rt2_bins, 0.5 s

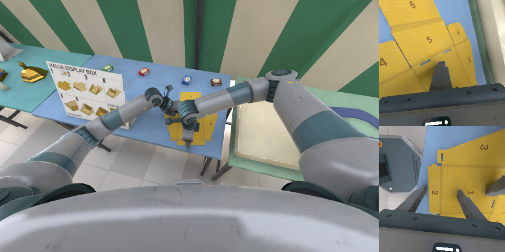R 415 -5 16, 6 -2 -100, 99 -13 7, 90. L 557 -2 18, 13 -61 -78, -30 -77 56, 0. Base. Head -1 59. Camera 120 1 645, 51 -1 -86, -1 -100 0

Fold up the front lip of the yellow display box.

0 137 128 128 128 128 128 76 128 128 128 128 128 128 254 128 128 128 128 128
